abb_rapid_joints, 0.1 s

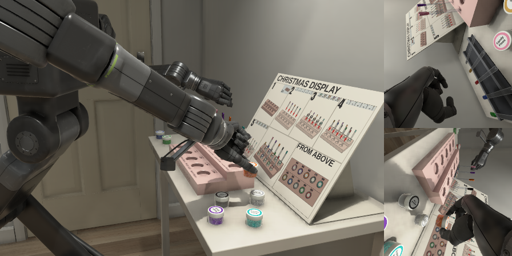R joints 92 51 -123 101 0 6 17, 525 -149 95, 75 17 -64, -23 97 0, 17, tips 15 25 124, 16 68 125, 6 44 64, -10 41 57, -22 41 52. L joints -5 59 -10 126 10 -45 -16, 463 365 130, 64 55 -54, -65 76 -1, 12, tips 18 -28 107, 18 -66 107, 7 -43 74, -10 -40 66, -22 -39 59. Torso joints 303. Base. Camera 488 -840 367, -13 96 -26, 99 13 0
T_ROB_R: MoveAbsJ [92.4,51.4,-122.8,100.7,-0.3,5.8,17.1], vmax, fine, tool0;
T_ROB_R: g_MoveTo 16.5;
T_ROB_R: Set_thumb [15.2,24.7,123.9];
T_ROB_R: Set_index [15.7,68.4,125.3];
T_ROB_R: Set_middle [6.1,44.1,64.2];
T_ROB_R: Set_ring [-9.9,41.2,57.3];
T_ROB_R: Set_little [-21.5,40.9,52.0];
T_ROB_L: MoveAbsJ [-4.8,59.3,-9.7,125.8,9.6,-44.7,-16.5], vmax, fine, tool0;
T_ROB_L: g_MoveTo 11.7;
T_ROB_L: Set_thumb [17.7,-28.0,106.6];
T_ROB_L: Set_index [17.6,-66.0,107.5];
T_ROB_L: Set_middle [6.5,-43.3,73.7];
T_ROB_L: Set_ring [-10.1,-40.2,66.1];
T_ROB_L: Set_little [-21.5,-39.3,59.5];
Set_torso [303.4];
Set_base [0.0,0.0,0.0];

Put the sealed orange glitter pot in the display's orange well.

T_ROB_R: MoveAbsJ [93.7,48.9,-123.3,109.5,0.4,-4.2,18.3], vmax, fine, tool0;
T_ROB_R: g_MoveTo 1.9;
T_ROB_R: Set_thumb [16.2,37.3,121.0];
T_ROB_R: Set_index [17.4,56.7,122.3];
T_ROB_R: Set_middle [6.0,44.9,62.6];
T_ROB_R: Set_ring [-10.1,41.4,56.0];
T_ROB_R: Set_little [-21.1,41.0,51.9];
T_ROB_L: g_MoveTo 12.2;
T_ROB_L: Set_thumb [17.7,-27.8,106.6];
T_ROB_L: Set_index [17.5,-65.7,107.3];
T_ROB_L: Set_middle [6.5,-43.4,73.9];
T_ROB_L: Set_ring [-10.1,-40.2,66.2];
T_ROB_L: Set_little [-21.2,-39.2,59.0];
Set_base [0.1,0.0,0.0];
